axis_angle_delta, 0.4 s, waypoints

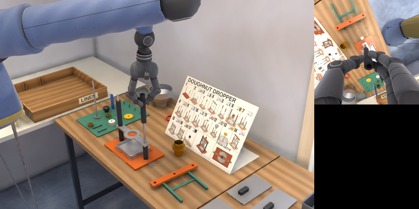R 604 -285 300, -5 4 -100, -81 58 7, 7, tips 0 -16 176, 15 13 177, -15 13 177. Base. Camera -269 -1366 1036, 58 66 -48, 74 -67 -3

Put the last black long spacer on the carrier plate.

position: 0.0 0.0 -8.0; rotation: -0.51 -0.85 -0.11 1.3; gripper: 0.0; thumb: 0.0 1.8 -0.8; index: 0.0 -1.5 -0.7; middle: 0.0 -1.6 -0.7
base: 0.0 0.0 0.0
